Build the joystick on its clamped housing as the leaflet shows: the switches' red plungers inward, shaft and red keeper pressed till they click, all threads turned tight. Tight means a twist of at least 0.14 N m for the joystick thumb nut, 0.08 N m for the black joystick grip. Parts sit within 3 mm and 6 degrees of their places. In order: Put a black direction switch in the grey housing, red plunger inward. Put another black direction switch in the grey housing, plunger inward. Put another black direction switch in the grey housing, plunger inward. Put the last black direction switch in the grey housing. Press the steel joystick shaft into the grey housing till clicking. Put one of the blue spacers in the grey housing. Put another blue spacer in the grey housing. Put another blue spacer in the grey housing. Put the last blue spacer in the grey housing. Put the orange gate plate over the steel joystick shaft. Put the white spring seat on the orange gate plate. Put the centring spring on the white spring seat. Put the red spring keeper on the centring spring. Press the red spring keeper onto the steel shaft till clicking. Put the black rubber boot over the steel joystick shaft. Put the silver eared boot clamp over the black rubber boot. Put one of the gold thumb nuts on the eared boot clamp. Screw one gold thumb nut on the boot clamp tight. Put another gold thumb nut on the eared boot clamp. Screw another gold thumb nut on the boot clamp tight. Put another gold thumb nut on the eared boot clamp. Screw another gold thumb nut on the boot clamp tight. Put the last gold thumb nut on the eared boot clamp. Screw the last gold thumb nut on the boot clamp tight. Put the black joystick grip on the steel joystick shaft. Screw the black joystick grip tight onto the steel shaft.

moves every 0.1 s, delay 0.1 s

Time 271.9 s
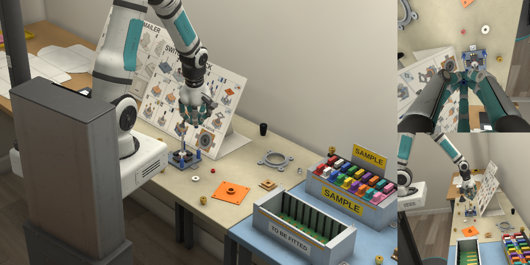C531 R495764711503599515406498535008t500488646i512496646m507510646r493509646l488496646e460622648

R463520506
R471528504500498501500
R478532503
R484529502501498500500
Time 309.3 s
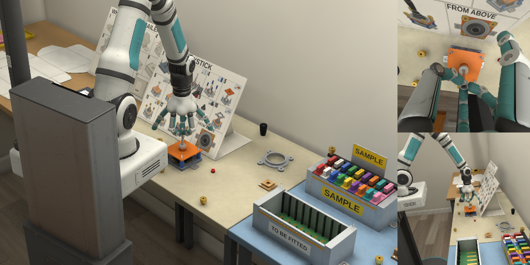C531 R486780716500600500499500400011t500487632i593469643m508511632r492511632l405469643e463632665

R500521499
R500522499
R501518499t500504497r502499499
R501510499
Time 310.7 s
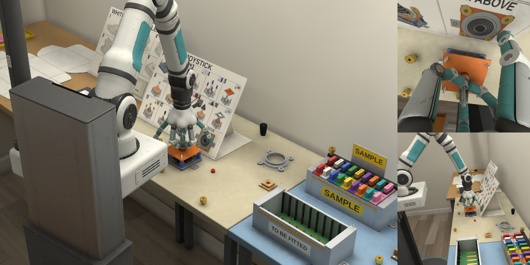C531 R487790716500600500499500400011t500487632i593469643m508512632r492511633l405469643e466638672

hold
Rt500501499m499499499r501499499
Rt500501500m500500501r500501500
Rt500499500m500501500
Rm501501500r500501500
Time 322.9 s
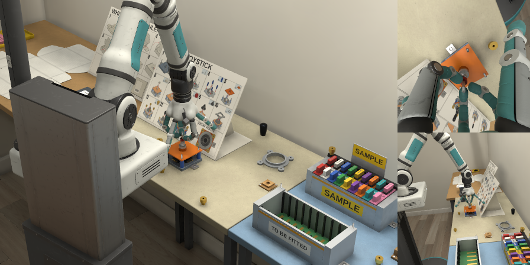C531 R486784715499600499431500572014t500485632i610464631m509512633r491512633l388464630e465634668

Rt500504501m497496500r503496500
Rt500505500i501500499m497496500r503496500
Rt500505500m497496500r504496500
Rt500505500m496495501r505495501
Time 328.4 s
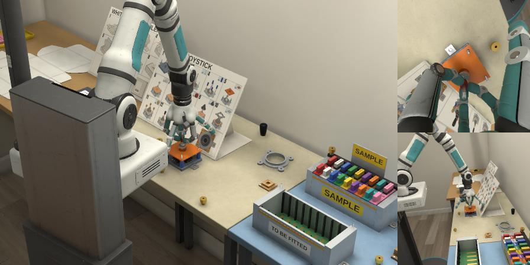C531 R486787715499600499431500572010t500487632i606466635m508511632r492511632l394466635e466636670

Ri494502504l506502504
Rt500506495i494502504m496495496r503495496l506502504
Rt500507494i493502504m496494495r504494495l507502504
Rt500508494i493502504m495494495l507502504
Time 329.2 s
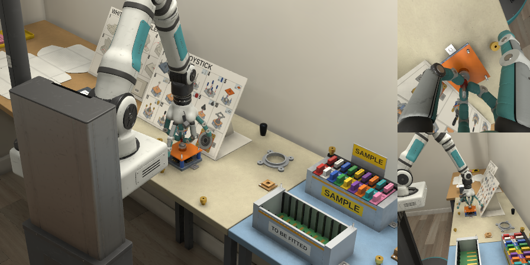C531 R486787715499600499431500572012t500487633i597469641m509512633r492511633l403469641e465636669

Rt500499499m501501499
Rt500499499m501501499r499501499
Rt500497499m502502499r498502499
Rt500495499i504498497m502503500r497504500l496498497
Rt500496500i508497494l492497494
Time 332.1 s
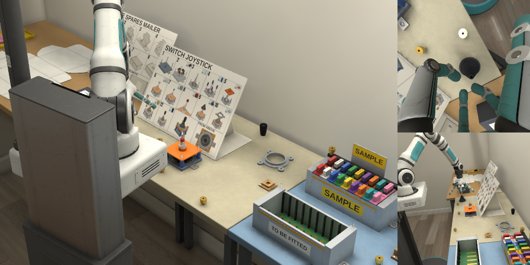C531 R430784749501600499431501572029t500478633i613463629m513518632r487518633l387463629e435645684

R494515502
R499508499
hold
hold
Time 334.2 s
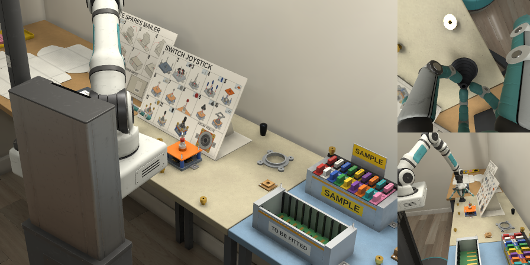C531 R428796751500600500431500572021t500482633i610464631m511515633r489515633l389464630e435652689

R501495499i494502505m497497497l506502505
R502489498t500505497i494502505l506502505
R509481494i494502505l506502505
R520474486i494502504r503496497l506502505
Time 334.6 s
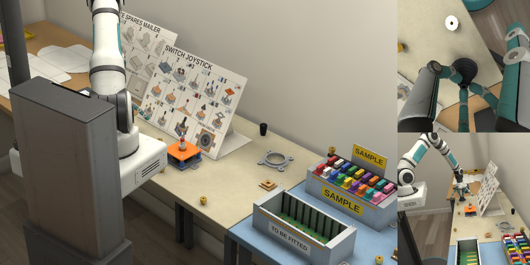C531 R430791750500600500431500572020t500482632i603466637m511515632r489515633l396466637e436648687

R531471479i494502504l506502504
R538472475i494502504l503501502
R540474473i493502504
R541476473i493502504m497497498l503501501
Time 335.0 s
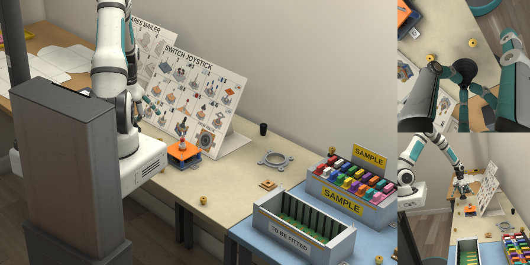C531 R445779740500600500431500572020t500483632i596469642m511515632r489515633l401468640e444637676

R541477473
R541478473i496501502l503501502
R542478473i497501501l505501503
R543478473
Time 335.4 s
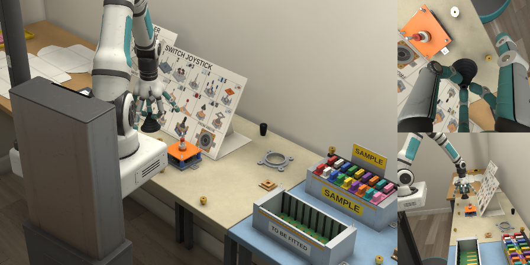C531 R461771730499600500431499572020t500483632i591470644m511515632r489515633l404469642e449631667

R543479473l502501501
R542481474500501499500l501500500
R537490478
R528505483l502500501
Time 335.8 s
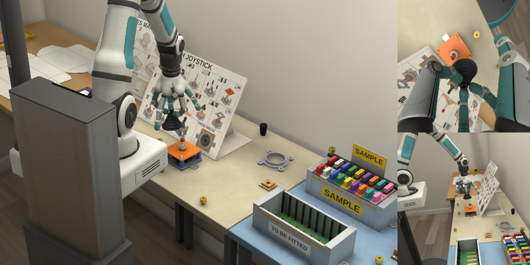C531 R481763718500600501431499572019t500483632i589471645m511515632r490515633l408470644e456624654

R518518490
R508527496r502495497l503501501
R502527499
R500521499
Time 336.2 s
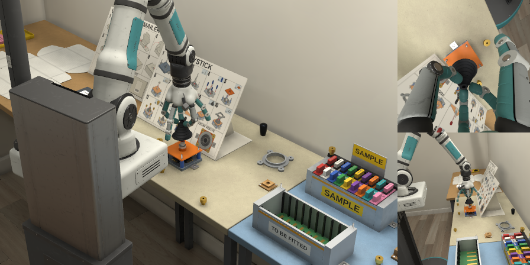C531 R486773715500600500431500572019t500483632i589471645m511515632r489514633l411471645e461628660

R500512498
R500504498
hold
hold
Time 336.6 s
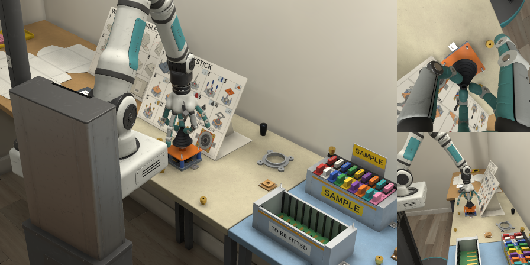C531 R486777715500600500431500573019t500483632i589471645m510515632r489514633l411471645e462630662

R500502499501500500500
R500505499
R500506499501500501500
R500505500
R500506499
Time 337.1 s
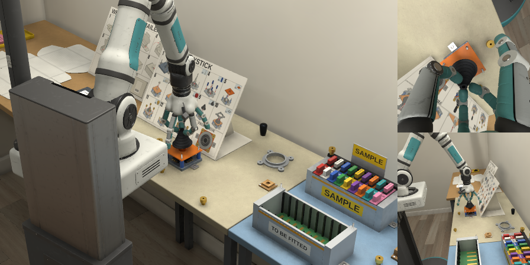C531 R486779716499600501431499572019t500483632i589471645m510514632r489514633l411471645e463631664

R500507499
R500505499
hold
hold
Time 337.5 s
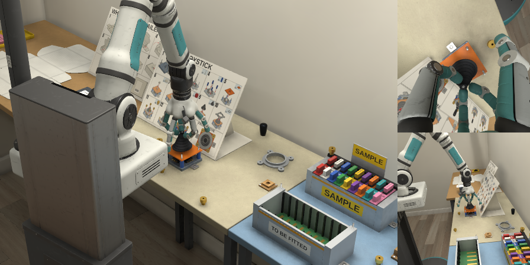C531 R486781716499600501431499572019t500483632i589471645m510514632r489514633l411471645e464632665

R500503499
R500506499
R500506499r503497497
R500503498
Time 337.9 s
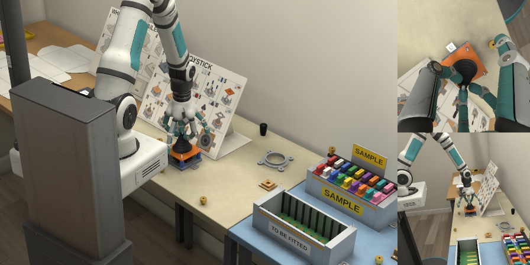C531 R486784716499600501431499572019t500483632i589471645m510514632r489513633l411471645e464634667

R500501498
hold
hold
Rt500502499m499499499r502498499
Rt500499500m500499500r500499500
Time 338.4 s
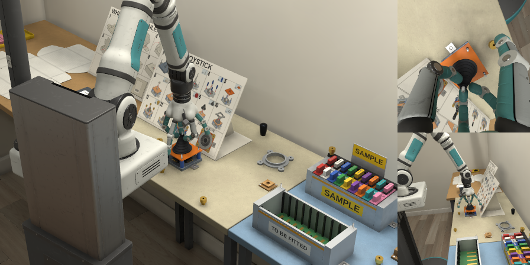C531 R486784716499600501431499572019t500483632i589471645m510514632r489514633l411471645e465634667

Rm500501500r500501500
Rt500499500m501501500r499501500
Rt500499500m501502500r499502500
Rt500498500r498502500
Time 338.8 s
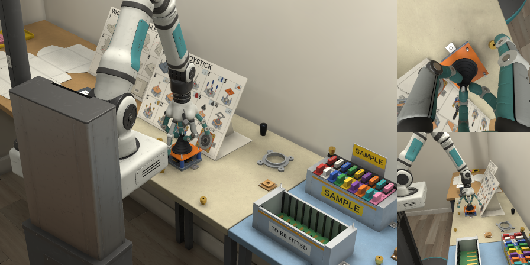C531 R486784716499600501431499572021t500482632i589471645m511515632r489514633l411471645e465634667

Rt500495500i511497494m503504500r497504500l489497494
Ri513496492l484495491
Ri513496492l484495490
Ri512496492l486496490
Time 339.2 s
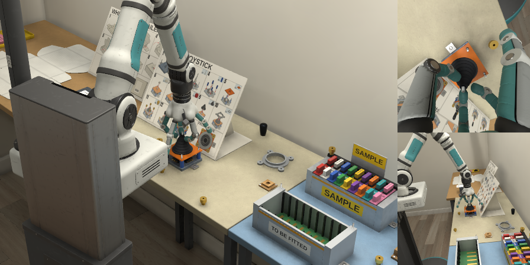C531 R486784716499600501431499572030t500477632i600467638m514518632r486518633l398467638e465634667

Ri509497494r500501500l491497492
Ri508497494l493498494
Ri505498496
Ri503499497
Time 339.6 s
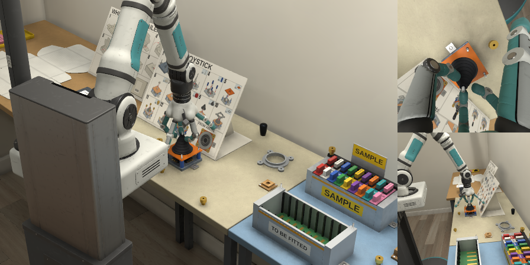C531 R486784716499600501431499572031t500477632i611464631m514519632r486519633l388464630e465634667

hold
R500496499
R500489499
R500483498
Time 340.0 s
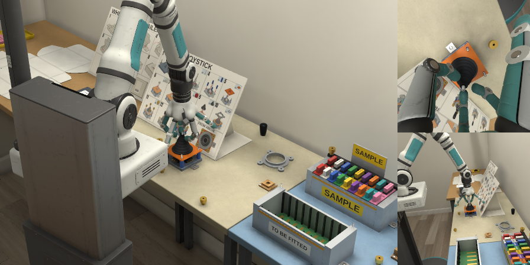C531 R486782716499600501431499572031t500477632i613463629m514519632r486519633l387464629e464633666

R500482498
R501486499
hold
hold
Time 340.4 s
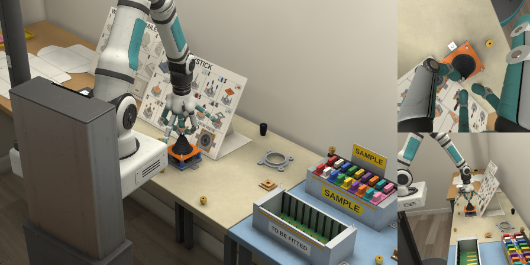C531 R486777716500600502431499572031t500477632i613463629m514519632r486519633l387464629e462630662

hold
hold
Rt500497503i499501501m501502503r498502502l501500501
Rt500483511i493503506m510514511r490514511l507502506
Rt500460517i483506513m524533518r476533517l517505513
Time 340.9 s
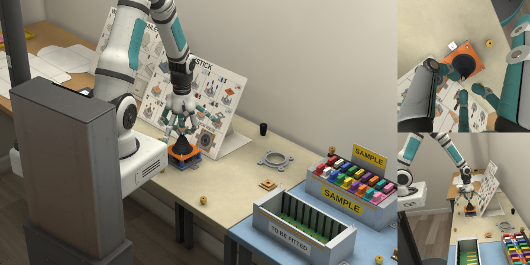C531 R486777716499600501431499572034t500475634i612464630m515520634r485520634l388464630e462630662

Rt500448512i477507515m531543513r469543513l523508515
Rt500452503i479506512m527538504r473538504l521507512
Rt500470497m518526497r482526497
hold
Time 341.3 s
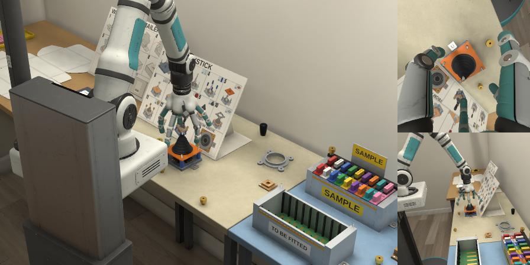C531 R486777716499600501431499572144t500418649i589471645m546564650r453564650l411471645e462630662

hold
hold
R505499493500501500500t500508500i496501500m499497499r501498499l504501500
R512500485500504500500t500512500i493503500m496494499r503495499l507502500
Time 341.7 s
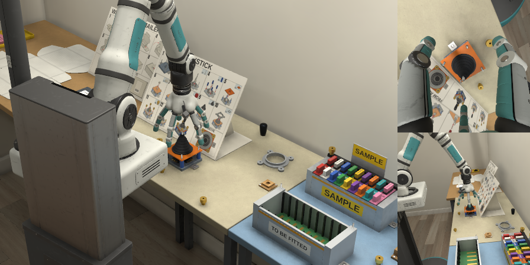C531 R486777715499600501431499573158t500410647i586472647m552573647r448573647l414472646e463630662

R524501476500508500500t500512500i491503500m495492500r505492500l509503500
R535501470500512500500t500508500i491503500m494492500r506492500l510503500
R546502471500515500500t500506500i490503500m494492500r506491500l510503500
R553503476499516500500t500504500i490503500m494491500r507491500l510503500
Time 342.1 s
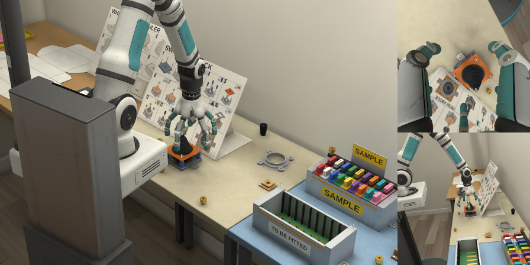C531 R499777705499600502442498582139t500425647i574476647m546563647r454564647l426476647e470630657

R557505488499514500500t500504500i490504500m494492500r506491500l511503500
R559507499499511499500t500505500i491503500m495493500r503496500l504502500
R559508506499509499500t500506500i496501500m498497500r503497500l504502500
R559508510500508499500t500507500i497501500m498497500r502497500l503501500
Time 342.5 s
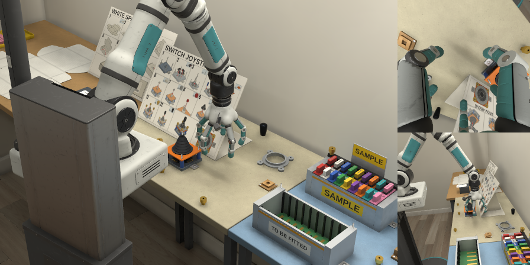C531 R524780701499600500460499591120t500430647i563480647m539554647r460555647l436479647e484637658

R557508513500507499500t500499500i495502500m497496500r504495500l507502500
R556509514500506499500i499500500m500500499r500499500l501500500
R553511514500506499500t500499500m499500500r500499500l501500500
R549513513500505499500i499500500m499499500r501499500l501500500
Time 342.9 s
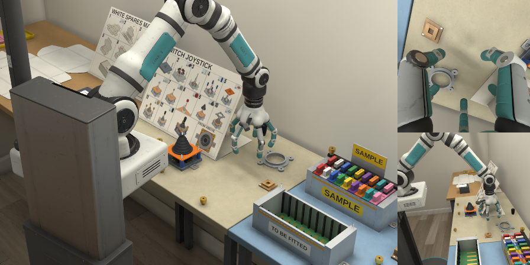C531 R549785707499600500469500595115t500431647i560480647m538552647r462552647l440480647e497651662

R541518510500504499500t500506500i494502500m496494500r504494500l507502500
R532523507501504499500t500503500i500500499m501500500r500500499l499500500
R519522504i502500500m501501500r499501500l498500500
R507517501m502503500r498503500
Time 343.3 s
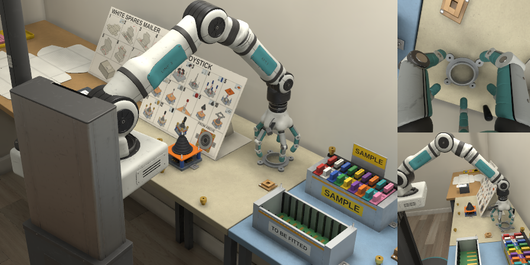C531 R566794711499600500476500597108t500436647i558481647m536550647r464549646l442481647e505665665

R500508500
R499502499
R499499499500500500500
hold
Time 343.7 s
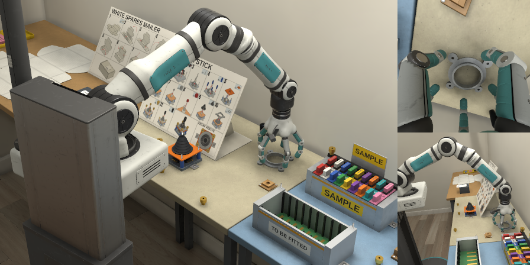C531 R567797711500600500476500597112t500435647i561481647m537551647r463551647l439481647e506666666

hold
hold
hold
R499499500
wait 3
R498504498500501500500
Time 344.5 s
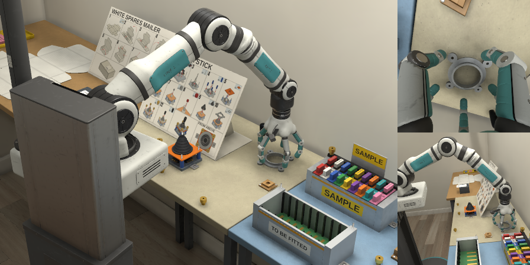C531 R567797712500600500476500597112t500435647i561481647m538551647r463551647l439481647e506667666

R497509498499502500500
R497512498
R499511499
R499507499
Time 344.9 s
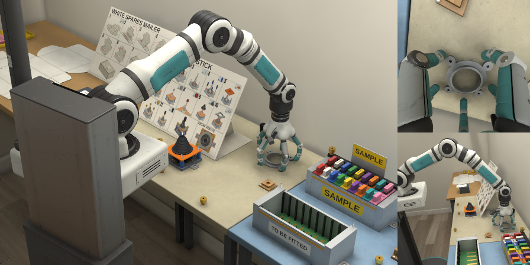C531 R566802711500600499477501597112t500435647i561481647m537551647r463551647l439481647e507670667

hold
hold
Rt500502500i499500500m499499500r501499500l502500500
Rt500505500i496501500m497496500r503496500l505501500
hold
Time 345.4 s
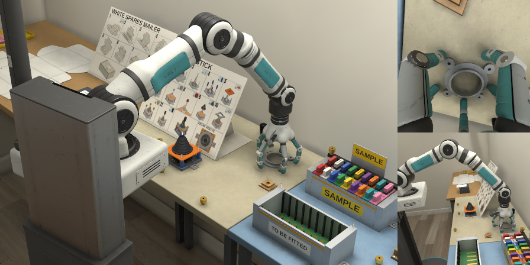C531 R566803711500600499477501597109t500437647i560481647m537550647r463550647l441481647e507670667

Ri496501500m497496500r503496500l505501500
Rt500498500i496501500m497496500r501500500l505502500
Ri496501500m497496500l505502500
Ri495501500m500501500l505502500
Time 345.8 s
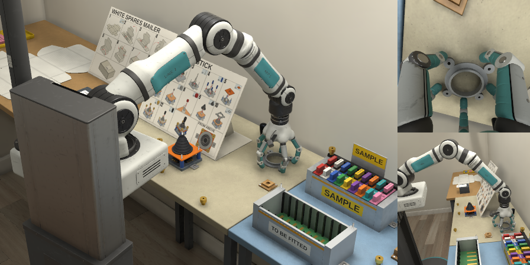C531 R566803711500600499477501597104t500437647i555482647m534547647r465549647l447483647e507670667

Ri495501500m501501500l505502500
Ri495502500r499500500l505502500
Ri495502500l505502500
Ri495502500l505501500
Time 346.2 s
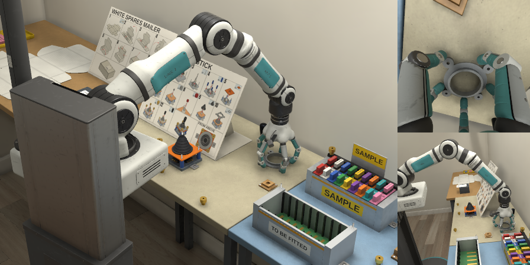C531 R566803711500600499477501597105t500437647i550484647m535547647r465549647l452485647e507670667

Ri495502500l505501500
Ri495502500l505501500
Ri495502500l501500500
Ri495502500
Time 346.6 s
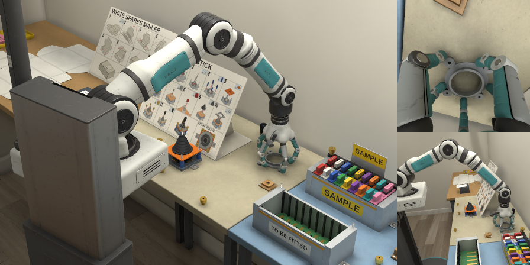C531 R566803711500600499477501597106t500437647i544486647m535548647r464549647l455485647e507670667

Rt500502500i496501499m498497500r502497500l504502499
Rt500506499i492503497m494493499r506492499l510503497
Ri492502498l510503498
Rt500505499m495493499
Rt500506500i492503499m495493500r505494500l509503499
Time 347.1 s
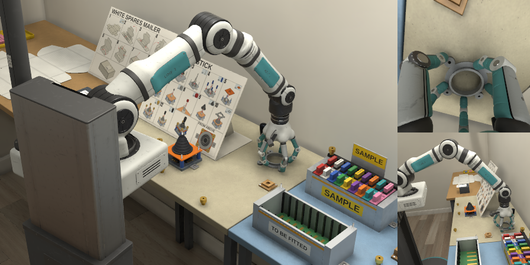C531 R566802711500600500477500597094t500442646i540487646m531544646r468544646l460486646e507670667

R500500499t500506500i491503498m495493500r505494500l510504498
Rt500505500i489504497m495493499r505493499l511504497
Rt500504500i488504497m494492499r505492499l512505497
Rt500504499i487505496m493491498r506491498l513505496
Rt500505499i485505495m492490497r507490498l515506495
Rt500506499i484506495m491488498r508489498l516506495
Rt500507499i483506494m490487497r509488497l517507494
R499500499t500508499i482507494m490486497r509487497l518507494
R499496499t500509499i480507493m489485496r510486497l520507493
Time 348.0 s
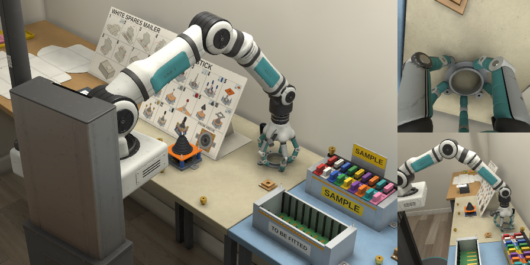C531 R566802711500600500477500597089t500447646i540486646m531542646r469542646l460486646e507669667

R498490498t500510499m488484496r511485497l520508493
R494480498
R488472498500501500500r511485496
R481466496500502500500
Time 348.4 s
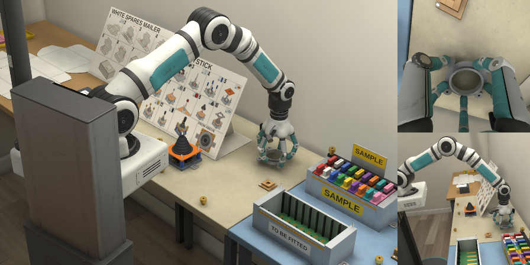C531 R564795711500600499478500598089t500447646i540486646m531542646r469542646l460486647e504663665

R474466494500503500500
R468470493500504500500
R464475492500504500500
R462479492500505500500
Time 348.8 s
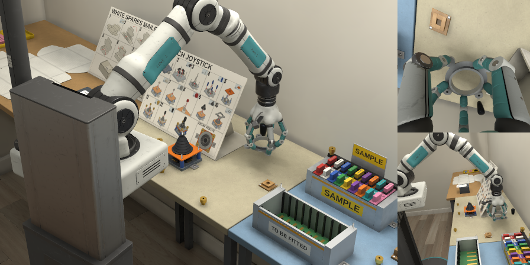C531 R552783709500600500483500598089t500447646i540486646m531542646r469542646l460486647e497651662

R461483491500505501500
R459487490500505501500
R458489490500505500500
R457489492500505500500
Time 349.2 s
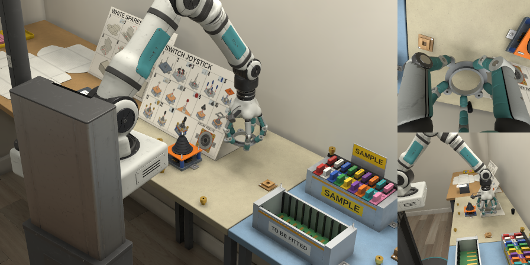C531 R532776705501600500491500600089t500447646i540486646m531542646r469542646l460486647e483636658

R457490493500505501500
R457490495500505501500
R457491498500504501500
R458491502500503501500
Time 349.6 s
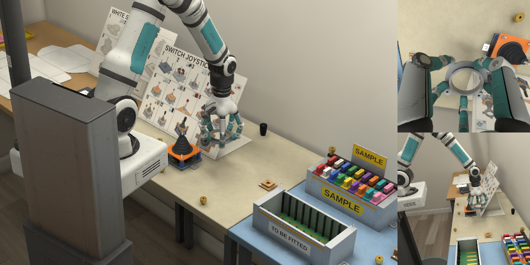C531 R513772703500600500498500600089t500447646i540486646m531542646r469542646l460486647e472629654

R458491506500503501500
R459493511500503500500
R461495515
R465497517
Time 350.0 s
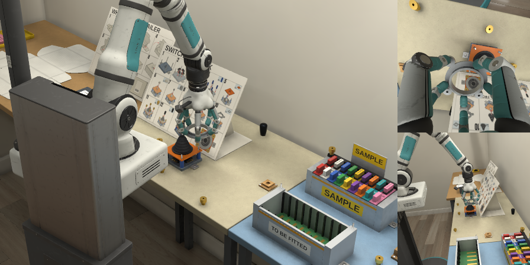C531 R495769708501600500502500600089t500447646i540486646m531542646r469542646l460486647e463626654

R469502516501501501500
R480513510
R492524503
R499529500
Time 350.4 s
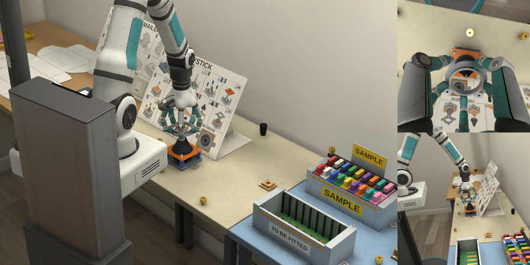C531 R486775713500600500503500600089t500447646i540486646m531542646r469542646l460486647e461628660

R500528499
R500521499
R500512499
R500505498
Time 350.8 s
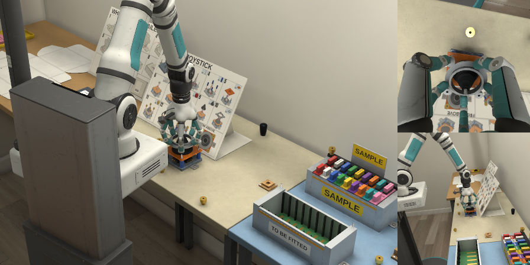C531 R486785714500600500503500600089t500447646i540486646m531542646r469542646l460486647e464634667

hold
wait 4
R501498499
hold
R501499499
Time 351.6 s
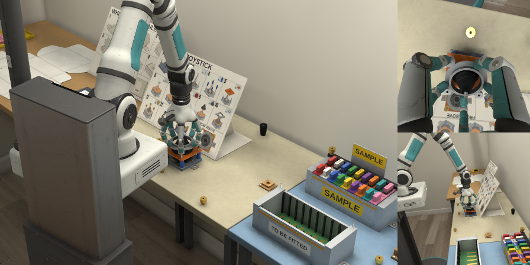C531 R486785713500600500503500600089t500447646i540486646m531542646r469542646l460486647e465634667

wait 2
R501500498
R501502498499500500500
R500503499
R500504499
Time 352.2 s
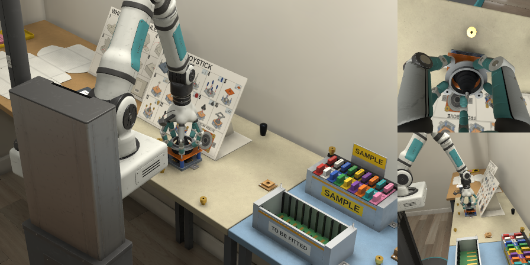C531 R486786713500600499503501600089t500447646i540486646m531542646r469542646l460486647e465635668

R500505499
R500506499
R500506499
R501505498
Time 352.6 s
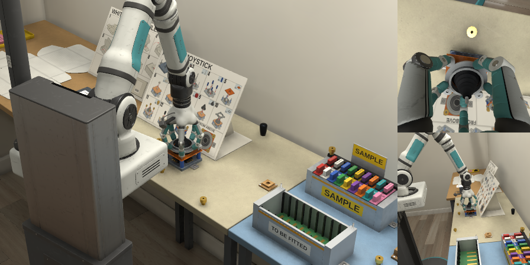C531 R486789713500600499503501600089t500447646i540486646m531542646r469542646l460486647e466636670

R501503498
R500503499
hold
hold
